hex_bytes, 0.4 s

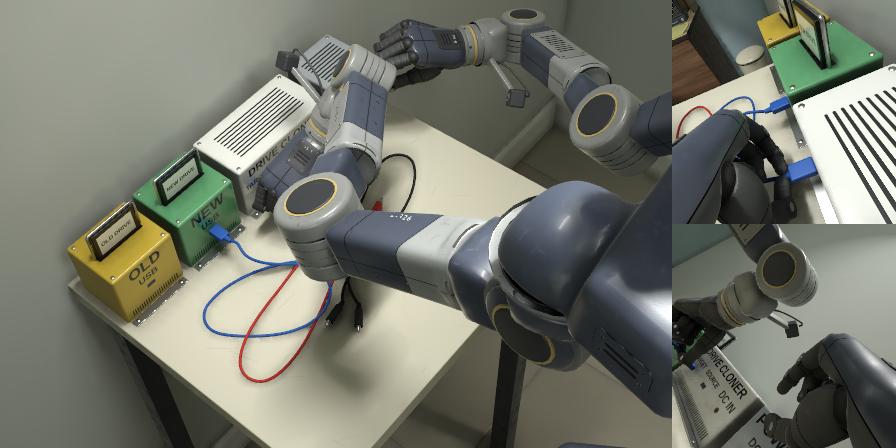R -20 1005 1058, -88 47 -10, -40 -84 -37, 11, tips 15 29 124, 15 66 125, 6 43 74, -10 40 66, -21 39 59. L -167 1081 904, -27 95 15, 61 4 79, 0, tips 15 -37 106, 19 -53 108, 7 -46 63, -10 -43 56, -22 -42 51. Base. Camera 1112, -6 78 62, 100 7 0

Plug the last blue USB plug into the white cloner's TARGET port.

7F17F3814800800800E3B8008008008008008008008008008008008008008008007457D47D0800800800FFF7F788D8367E375283E7F381A85A80283683380481A84280C8017FC
